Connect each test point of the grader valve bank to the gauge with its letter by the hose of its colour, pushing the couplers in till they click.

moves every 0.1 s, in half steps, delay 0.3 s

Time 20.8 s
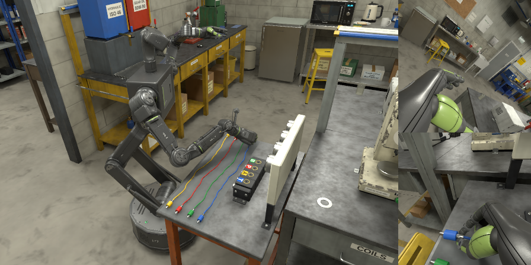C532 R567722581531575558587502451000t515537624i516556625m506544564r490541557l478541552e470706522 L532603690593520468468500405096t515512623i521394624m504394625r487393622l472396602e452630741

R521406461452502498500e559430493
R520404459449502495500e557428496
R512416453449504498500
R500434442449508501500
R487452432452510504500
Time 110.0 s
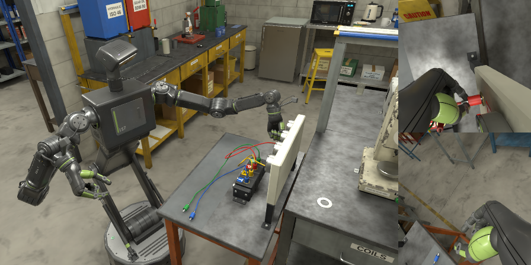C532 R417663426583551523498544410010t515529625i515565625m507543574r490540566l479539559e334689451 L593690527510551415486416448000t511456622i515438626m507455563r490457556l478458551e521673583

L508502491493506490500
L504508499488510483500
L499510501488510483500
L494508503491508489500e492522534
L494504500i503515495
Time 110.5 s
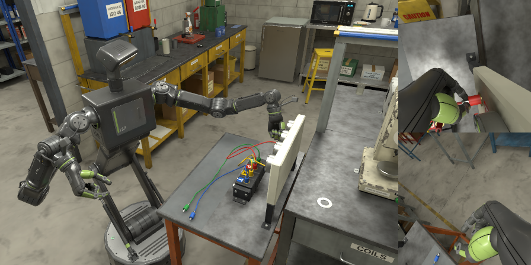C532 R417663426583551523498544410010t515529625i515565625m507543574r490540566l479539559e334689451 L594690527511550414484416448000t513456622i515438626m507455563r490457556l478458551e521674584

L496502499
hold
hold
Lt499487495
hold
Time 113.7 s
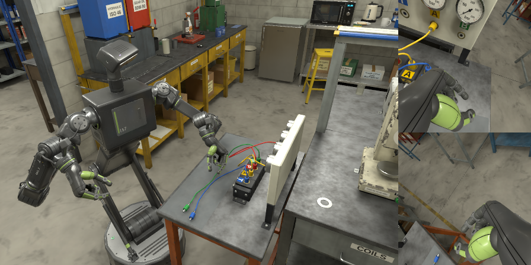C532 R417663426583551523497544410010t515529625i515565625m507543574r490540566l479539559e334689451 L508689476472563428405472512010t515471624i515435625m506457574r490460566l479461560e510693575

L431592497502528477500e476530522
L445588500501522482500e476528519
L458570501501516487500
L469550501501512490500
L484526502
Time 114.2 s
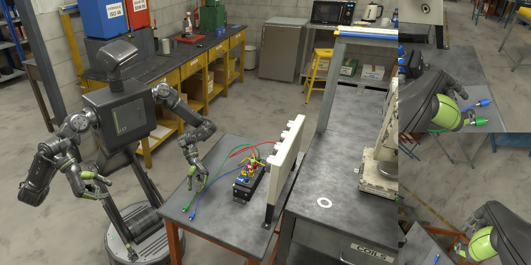C532 R417663425583551523497544410010t515529625i515565625m507543574r490540566l479539559e334689451 L487714474469573439408494539010t515471624i515435625m506457574r490460566l479461560e503703581

L494508503
hold
hold
hold
hold
L503496503
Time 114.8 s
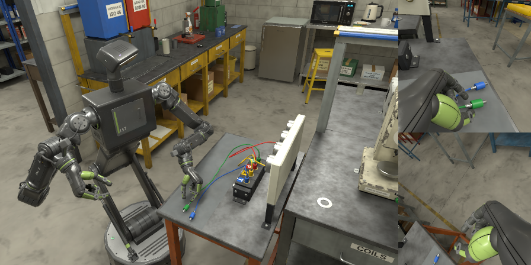C532 R417663425583551523497544410010t515529625i515565625m507543574r490540566l479539559e334689451 L482724474469575442411499545010t515471624i515435625m506457574r490460566l479461560e499707583

hold
L501498504
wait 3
L501508499500504500500
L501518496500506500500
L504524493500504500500
L505526491
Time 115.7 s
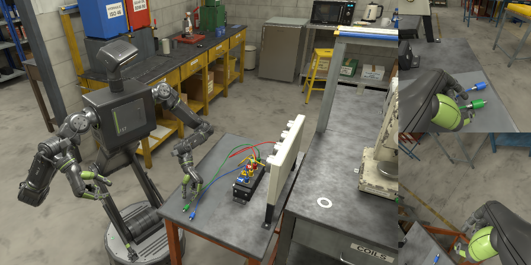C532 R417663425583551523497544410010t515529625i515565625m507543574r490540566l479539559e334689451 L482724474469575442411499545010t515471624i515435625m506457574r490460566l479461560e500707584

L504520493
L503512497
hold
hold
Lt500496500i500504500
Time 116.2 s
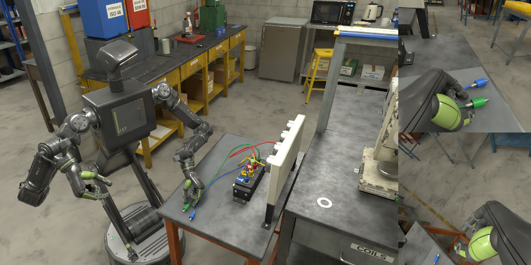C532 R417663425583551523497544410010t515529625i515565625m507543574r490540566l479539559e334689451 L483730472468576443412498548010t515471624i515435625m506457574r490460566l479461560e499708584

hold
Lt500496500i500505500
Lt499496500i500505500
Li500505500
Lt500496500i501505500
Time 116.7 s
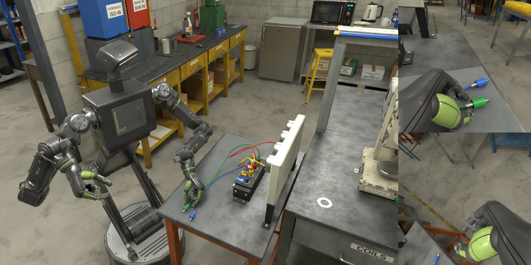C532 R417663425583551523497544410010t515529625i515565625m507543574r490540566l479539559e334689451 L483731472468575443412499548005t516468624i516439625m506457574r490460566l479461560e498708584

Lt500496500i501505500
Lt499499499i500502499
Lt500495498i501506497m500500499r500500499l500499499
Lt500490497i501510496m500500497r500500497l501500497
Lt500490497l501499497
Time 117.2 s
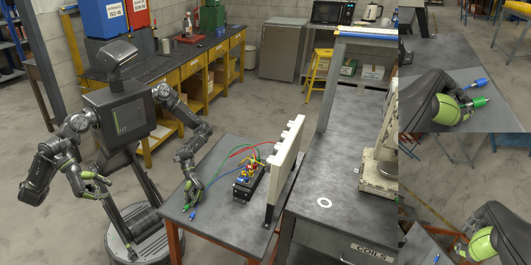C532 R417663426583551523497544410010t515529625i515565625m507543574r490540566l479539559e334689451 L483731472468575443412498548000t516465625i516444626m506457574r490460566l479461560e498708584

L500488503t500489497m500500497r500500497
L500474503t500491497m500500497r500500497l501500498
L500458500t500495498i501505498m500500497r500500497l500500498e515484490
L501452501t501496499i501504499m500500497r500500497l500500498
L500466503500502500500m500500497r500499498l500499498
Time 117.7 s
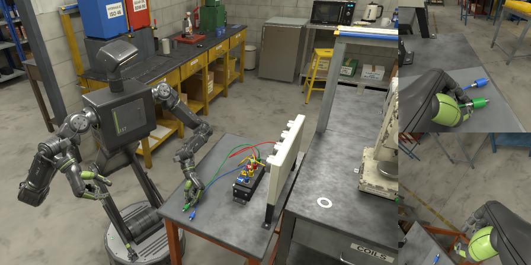C532 R417663425583551523497544410010t515529625i515565625m507543574r490540566l479539559e334689451 L483729472468576443412498548000t515464624i516445625m506457571r490460563l479460556e499708583

Lm500499498
Lr500498500
hold
L504494501499498501500
L518478504499490507500
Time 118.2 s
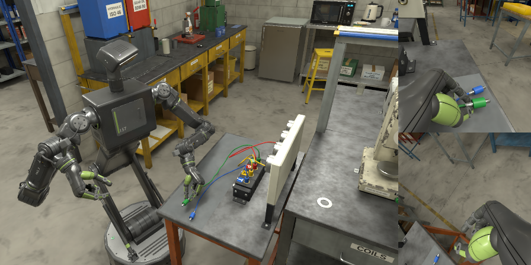C532 R417663425583551523497544410010t515529625i515565625m507543574r490540566l479539559e334689451 L483722472467576443413498548000t515465624i517445626m506456566r490459559l479459553e501705581

L538458506497480514500
L560434507495470520500
L574422510493464527500
L581424511493460530500e518478490
L581434511493460530500l500500501e517478488
L579448510492460528500m500500501e510484487
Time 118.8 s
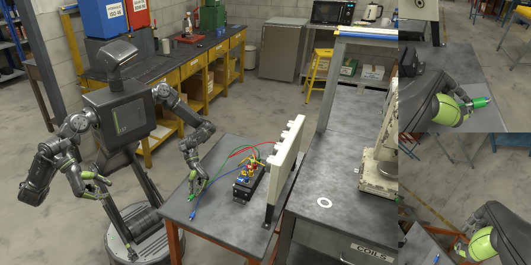C532 R417663425583551523497544410010t515529625i515565625m507543574r490540566l479539559e334689451 L491714472469571437407491536000t515465624i517445626m506456566r490458560l479459553e503704581

L578460508492460528500e505490486
L572468506495460528500e504492479
L567468503493458530500e502492469
L558468495492458528500e499490460
L551468491493460527500
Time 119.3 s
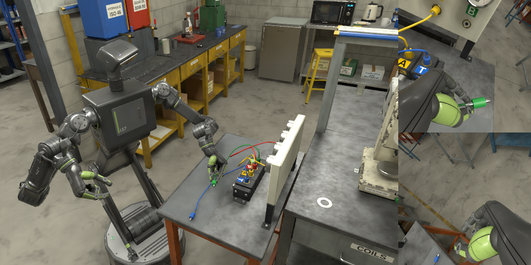C532 R417663425583551523497544410010t515529625i515565625m507543574r490540566l479539559e334689451 L513697474477558422406466502000t515465624i517444626m506456567r490458560l479459554e506699578

L548468488493460527500
L548468488495460528500
L548468488493460530500
L546470489492458528500
L544484498493458527500
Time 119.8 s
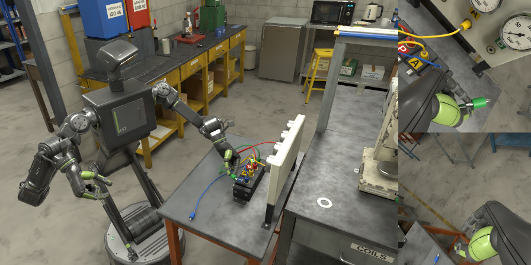C532 R417663425583551523497544410010t515529625i515565625m507543574r490540566l479539559e334689451 L529689472494549413424441472000t515464624i517444626m506456567r490458560l479459554e506696567

L541502506493460527500
L541520509493462527500
L543528508493466524500e497496489
L541532498496474518500
L537530491497482511500
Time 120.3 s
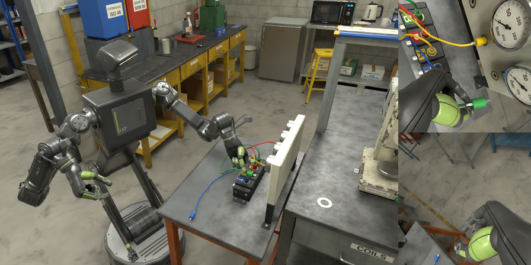C532 R417663425583551523497544410010t515529625i515565625m507543574r490540566l479539559e334689451 L542684470515544412458422454000t515464624i517444626m506456567r490458560l479459554e505691555

L518518493t502495498i500505498
L506504500499498501500i500504498m500500499
Lt502496499
Lt501496499
hold
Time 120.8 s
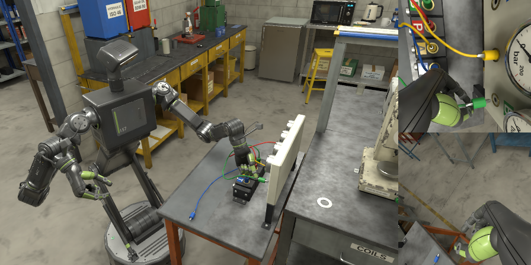C532 R417663425583551523497544410010t515529625i515565625m507543574r490540566l479539559e334689451 L552692469527544414480416450000t516464624i516444626m506456567r490458560l479459554e504690552

hold
L507500498499508499500
L514502494499516496500
L513500496499514496500
L510498498
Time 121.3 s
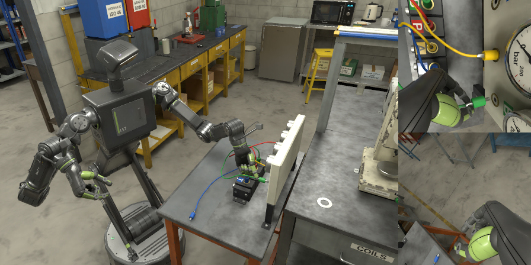C532 R417663425583551523497544410010t515529625i515565625m507543574r490540566l479539559e334689451 L552692469527544414481415451000t516464624i516444625m507456566r490458560l479459554e504690552

L508498497
L508496497
L504498499
L501498501
hold
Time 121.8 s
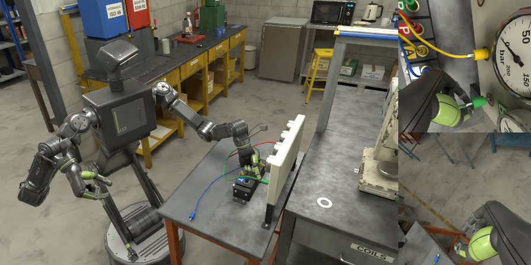C532 R417663426583551523497544410010t515529625i515565625m507543574r490540566l479539559e334689451 L555692467521543412475415453000t517464624i516444625m507456566r490458560l479459554e505689553

hold
L508498500500500503500t501495499i501505499
L514496497501500504500r499500499l500500499
L518494493503498503500t501493498i501507498m500500499r499500498
L521494493503496503500t503492498i502510497m500500498r500499498l500499498
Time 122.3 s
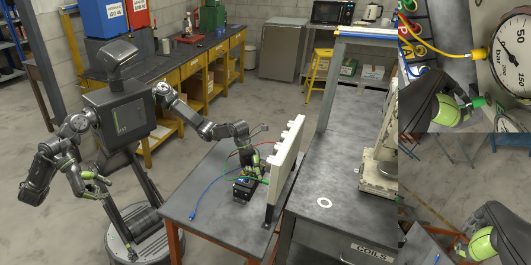C532 R417663426583551523497544410010t515529625i515565625m507543574r490540566l479539559e334689451 L556692467521543412475415453000t516464624i516444625m507456566r490458560l479459554e505688552

L521494493503496506500t503491497i502511496m500500498r500499498
L524492490503494506500t504491497i502513495m500500498r500499498l500499498
L524490487501494504500t504490496i503515494
L522488485501494504500t504490497i503517494
L524488487
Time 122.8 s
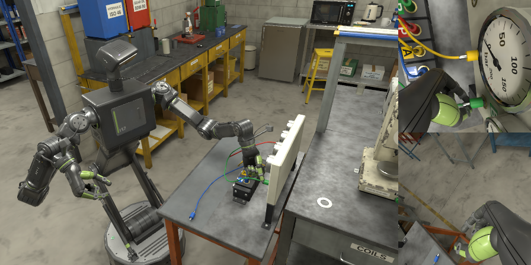C532 R417663426583551523498544410010t515529625i515565625m507543574r490540566l479539559e334689451 L559692465520547414480416450000t512461623i516442626m507455564r490457557l478458552e505683549

Lm500499499
hold
hold
L521490487
L521488484496498496500
L521488484
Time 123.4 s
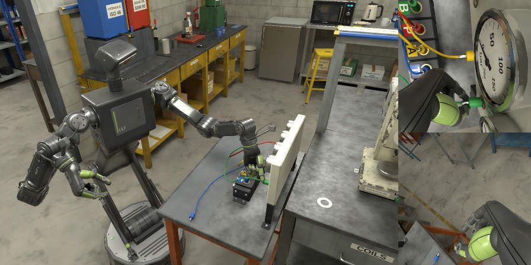C532 R416663426583551523498544410010t515529625i515565625m507543574r490540566l479539559e334689451 L559691465520550416485417447000t511458622i515440627m507454563r490457556l478458551e506679546

hold
hold
hold
hold
L513502496491504489500
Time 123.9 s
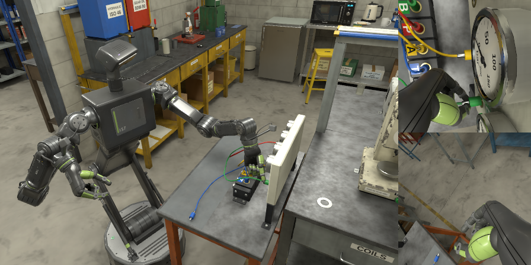C532 R417663426583551523498544410010t515529625i515565625m507543574r490540566l479539559e334689451 L559690464520550416486417447000t512458622i515439627m507454563r490457556l478458551e506678545

L509508503488508483500
L503508506490510485500
L497506506491508489500
L499504504t502488496i503515495
hold
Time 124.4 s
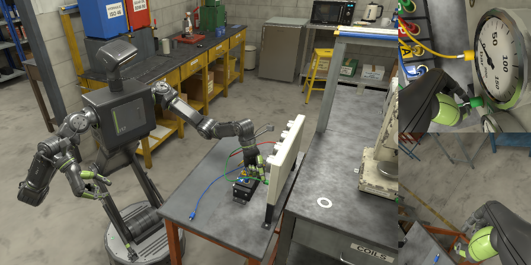C532 R417663426583551523497544410010t515529625i515565625m507543574r490540566l479539559e334689451 L559691465520545413478416451000t514461623i516443626m507454563r490457556l478458551e506682548

hold
hold
L497492514t500490496i501510496
L492478526500502497500t500497499i500503499
L478460529503512489500t500502500i500498500
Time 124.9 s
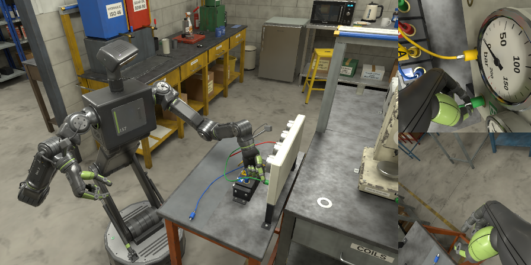C532 R417663425583551523497544410010t515529625i515565625m507543574r490540566l479539559e334689451 L559692465519542411474415454000t516462624i517444626m507454563r490457556l478458551e505686551

L464448523505524480500t500513502i499487501m500501503r500501502l500501502e516496524
L455458512508534474500t499510501i498489500r500503504l501502503
L450478499509538470500m500501507r500502506l501502506
L448504500508538469500t500502500m500500503r500501504l500501504
L445520505508538469500m500502505l500500502
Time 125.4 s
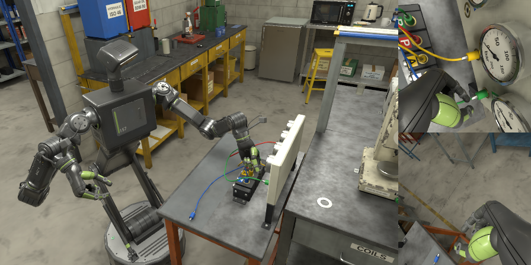C532 R417663426583551523497544410010t515529625i515565625m507543574r490540566l479539559e334689451 L553683470513543411460420455004t516467624i517439626m507455564r490458558l478459552e507687555

L442526511509538470500m500501504r500500502l500500502
L442526511509538470500r500500502
L442528511507538470500m499500502r500500502
L438530507508540469500m499499502r500500502l501500501
L428536497508540469500e498516531
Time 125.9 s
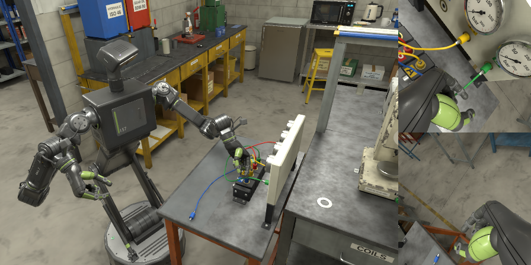C532 R417663425583551523497544410010t515529625i515565625m507543574r490540566l479539559e334689451 L537687471495550414426441469009t515471624i515435625m507457572r490460563l478460558e507692563

L416544489509538470500l500500501e493516521
L409550485509538470500e486520512
L406550482507538470500e485520505
L406554482507538470500
L411558483508536472500
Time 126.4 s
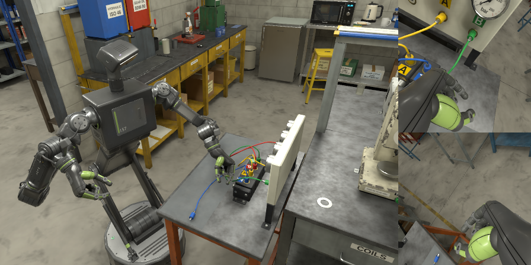C532 R417663426583551523497544410010t515529625i515565625m507543574r490540566l479539559e334689451 L517698470482561423406467497010t515471624i515435625m506456574r490460566l478461559e506698572

L421566484508532474500
L435570487505526477500
L450562491504520484500
L463544495503516489500e492508500
L482522499
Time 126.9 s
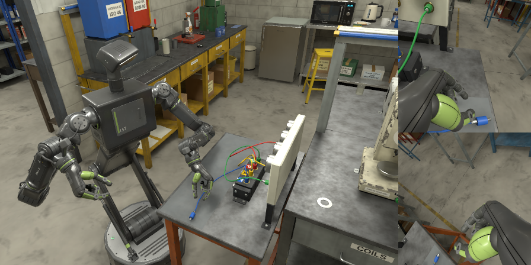C532 R417663425583551523497544410010t515529625i515565625m507543574r490540566l479539559e334689451 L493715465476573435404492527010t515471624i515435625m506456574r490460566l478461559e501704572

L496504501
hold
hold
L506508500
L510518496
L510524493
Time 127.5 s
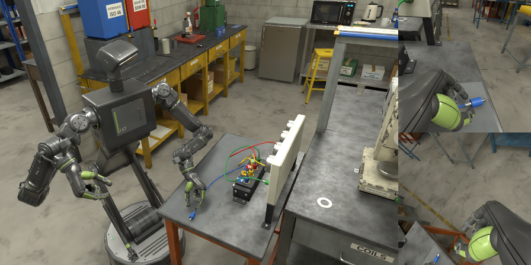C532 R417663425583551523497544410010t515529625i515565625m507543574r490540566l479539559e334689451 L487724463476575439406498535010t515471624i515435625m506456574r490460566l478461559e498707572

L507522493500502500500
L506518494
L504512496
hold
L500500503
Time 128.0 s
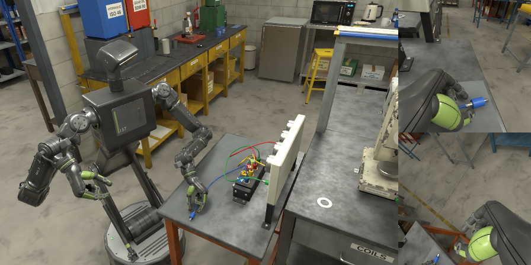C532 R417663425583551523497544410010t515529625i515565625m507543574r490540566l479539559e334689451 L489729462475576439407498536010t515471624i515435625m506456574r490460566l478461559e497707572

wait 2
Lt500496500i500504500
hold
Li500505500
Lt499497500i500505500
Li500505500
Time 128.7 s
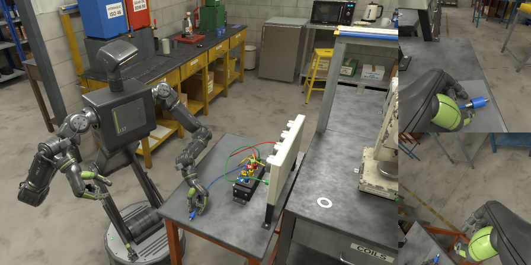C532 R417663425583551523497544410010t515529625i515565625m507543574r490540566l479539559e334689451 L489730461475575439407498536009t515470624i515435625m506456574r490460566l478461559e497708572

Lt500497500i501505500
Lt500497500i501505500
Lt500496500i501506500
Lt500498499i500504498
Lt500494498i501507497m500500498r500500498l501500498
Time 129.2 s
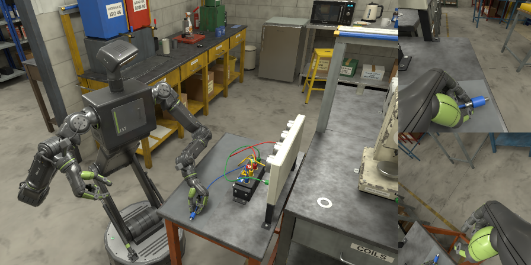C532 R417663425583551523497544410010t515529625i515565625m507543574r490540566l479539559e334689451 L489731461475575439407498536001t515465624i516443626m506456574r490460566l478461559e497708572

Lt501489496i502511495m500500497r500500497
Lt500489496m500500497r500500497l501500497
L500492503t500488496m501500497r500500497
L501482501t500493498i501507498m501500497r500500497l501500498
L501466501t501496499i500504499m500500497r500500497l500500498
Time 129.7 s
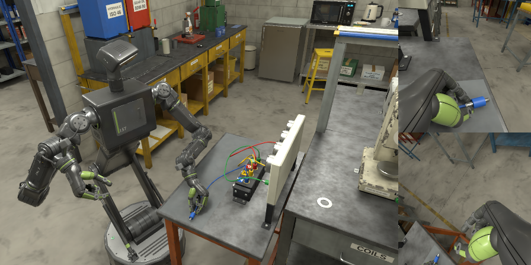C532 R417663425583551523497544410010t515529625i515565625m507543574r490540566l479539559e334689451 L489731461475576439407498536000t516465624i517445625m506456572r490460564l479461558e497708572

L500452503m500500497r500499498l500500498
L500456503l500499499e513484490
Le510488493
hold
L500498503
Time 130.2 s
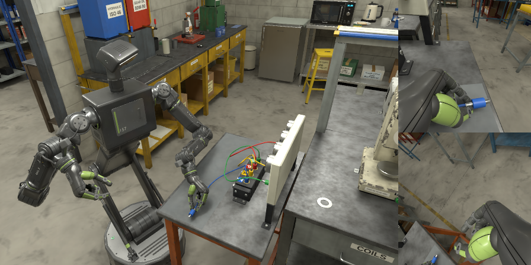C532 R417663425583551523497544410010t515529625i515565625m507543574r490540566l479539559e334689451 L489725461475576439407498536000t515464624i516445626m506456567r490460560l479460554e498706571

hold
L509484505499496501500
L521464510497490509500
L537440516496484513500
L551416525495478517500
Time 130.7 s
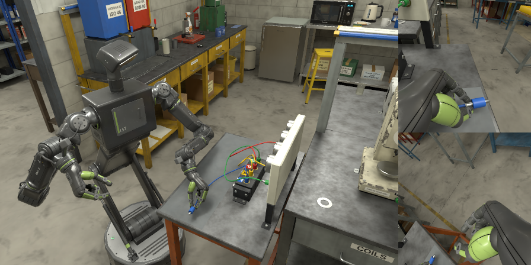C532 R417663425583551523497544410010t515529625i515565625m507543574r490540566l479539559e334689451 L489722461475576439407498536000t515464624i516445626m507456567r490459559l479459554e499705570

L560402527495474520500e525470497
L561400529493472521500t501495499i501506498e528464491
L564404529493470521500i501505498e525466491
L568410530492468523500e521468490
L573414531492466526500e521468490
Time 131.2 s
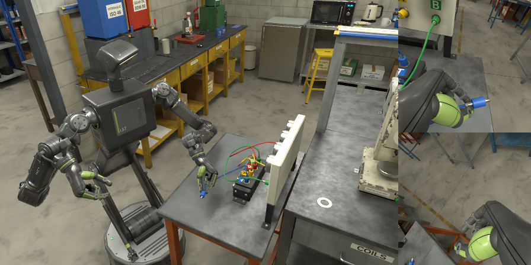C532 R417663426583551523497544410010t515529625i515565625m507543574r490540566l479539559e334689451 L502702466477569431403485518000t515465624i516445626m507456567r490459559l479459554e504700570

L578418537492464528500
L583428544492464528500
L583448555491464527500
L586468566491464527500
L586484578492466526500e513492541
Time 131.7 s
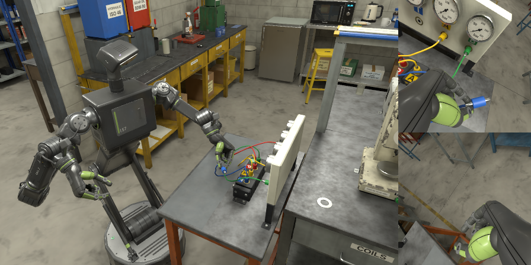C532 R417663425583551523497544410010t515529625i515565625m507543574r490540566l479539559e334689451 L521678474485558420408463490000t515464624i517445625m507456567r490459559l479459554e510691568

L588492582492466526500e514494546
L586494583492464526500e511494544
L585496582492466526500
L586496580492466526500
L578514572492464526500
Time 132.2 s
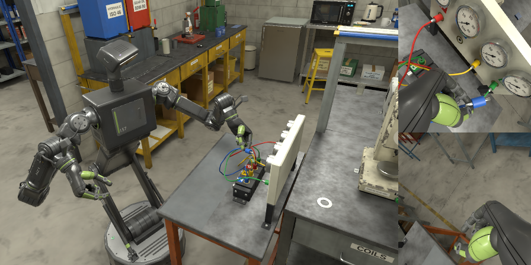C532 R417663426583551523498544410010t515529625i515565625m507543574r490540566l479539559e334689451 L545672493499549413428440466000t515464624i517445625m507456567r490459559l479459554e513688576

L568542557493462527500
L554566536493464527500
L547578518492466526500
L540574502493472519500
L534554491496480513500
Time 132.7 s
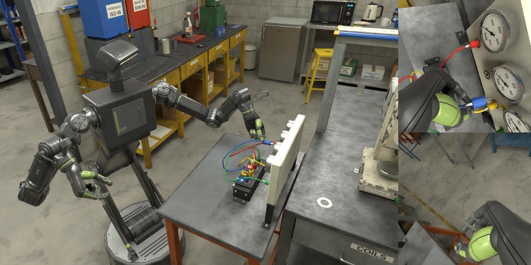C532 R417663426583551523497544410010t515529625i515565625m507543574r490540566l479539559e334689451 L567677511517544412459422453000t515464624i517445625m507456567r490459559l479459554e514688584

L524528490499490507500t501494498i500506498
L511510494500496503500t500493498i501508498m500500499r500499499l500500499
Lt500496499i501505499
Lt500496499i501506498
Lt500495499m500500501
